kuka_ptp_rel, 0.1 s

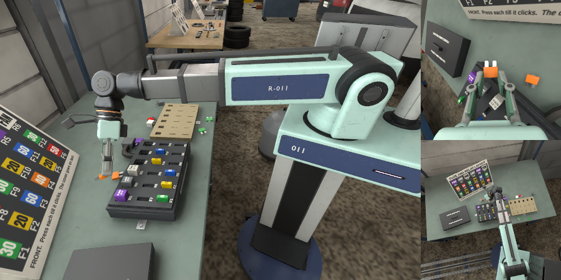R joints 69 86 78 78 35 -85 -36, 399 -529 107, 55 19 -82, -44 -77 -47, 28. Torso joints 709. Base. Camera 646 -88 537, -71 -35 -62, -44 90 0

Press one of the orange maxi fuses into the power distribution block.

PTP_REL {A1 0.29, A2 -0.28, A3 -4.4, A4 -4.4, A5 2.50, A6 -0.38, A7 10.68}
GRIP(24.7)
